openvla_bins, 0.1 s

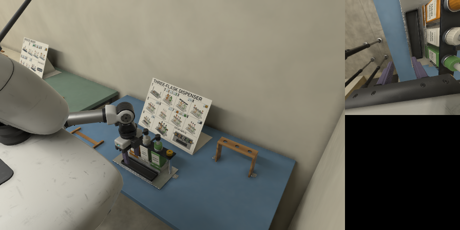R -172 177 983, 1 83 56, 59 -46 67, 48. Base. Camera 852, -1 -83 -56

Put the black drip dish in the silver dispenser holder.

127 113 117 127 128 128 186 128 128 128
